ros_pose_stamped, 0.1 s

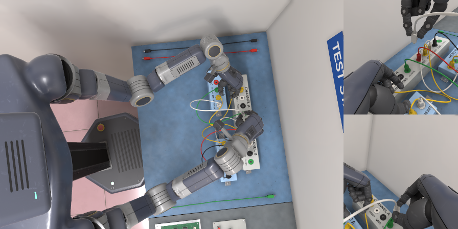R 630 17 1031, 12 42 -90, 93 28 25, 2, tips 15 34 124, 16 56 126, 7 45 65, -10 42 57, -21 41 52. L 607 115 945, -17 -36 -92, -84 54 -6, 13, tips 15 -27 124, 15 -67 126, 6 -44 74, -9 -41 66, -21 -39 60. Base. Camera 349 -27 2012, 2 11 -99, 97 -23 0
right_pose: {position: {x: 0.6299, y: 0.0166, z: 1.0309}, orientation: {x: -0.563, y: -0.796, z: -0.210, w: 0.073}}
right_gripper: {position: 0.0019}
right_thumb: {thumb_x: 0.0150, thumb_y: 0.0335, thumb_z: 0.1241}
right_index: {index_x: 0.0159, index_y: 0.0562, index_z: 0.1259}
right_middle: {middle_x: 0.0066, middle_y: 0.0445, middle_z: 0.0651}
right_ring: {ring_x: -0.0097, ring_y: 0.0424, ring_z: 0.0572}
right_little: {little_x: -0.0215, little_y: 0.0414, little_z: 0.0521}
left_pose: {position: {x: 0.6070, y: 0.1146, z: 0.9448}, orientation: {x: 0.465, y: -0.861, z: 0.122, w: 0.165}}
left_gripper: {position: 0.0129}
left_thumb: {thumb_x: 0.0149, thumb_y: -0.0271, thumb_z: 0.1239}
left_index: {index_x: 0.0150, index_y: -0.0665, index_z: 0.1257}
left_middle: {middle_x: 0.0059, middle_y: -0.0435, middle_z: 0.0743}
left_ring: {ring_x: -0.0095, ring_y: -0.0405, ring_z: 0.0657}
left_little: {little_x: -0.0215, little_y: -0.0391, little_z: 0.0595}
base: {forward: 0.0000, left: 0.0000, turn_left: 0.000}

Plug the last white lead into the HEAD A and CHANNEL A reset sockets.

right_pose: {position: {x: 0.6453, y: 0.0365, z: 1.0252}, orientation: {x: -0.567, y: -0.791, z: -0.208, w: 0.100}}
right_gripper: {position: 0.0000}
right_thumb: {thumb_x: 0.0161, thumb_y: 0.0404, thumb_z: 0.1221}
right_index: {index_x: 0.0170, index_y: 0.0485, index_z: 0.1232}
right_middle: {middle_x: 0.0066, middle_y: 0.0445, middle_z: 0.0652}
right_ring: {ring_x: -0.0098, ring_y: 0.0423, ring_z: 0.0570}
right_little: {little_x: -0.0211, little_y: 0.0415, little_z: 0.0523}
left_pose: {position: {x: 0.6193, y: 0.1261, z: 0.9683}, orientation: {x: 0.436, y: -0.887, z: 0.113, w: 0.102}}
left_gripper: {position: 0.0122}
left_thumb: {thumb_x: 0.0151, thumb_y: -0.0271, thumb_z: 0.1239}
left_index: {index_x: 0.0148, index_y: -0.0656, index_z: 0.1256}
left_middle: {middle_x: 0.0057, middle_y: -0.0438, middle_z: 0.0747}
left_ring: {ring_x: -0.0095, ring_y: -0.0406, ring_z: 0.0652}
left_little: {little_x: -0.0210, little_y: -0.0389, little_z: 0.0595}
base: {forward: 0.0001, left: -0.0001, turn_left: 0.000}
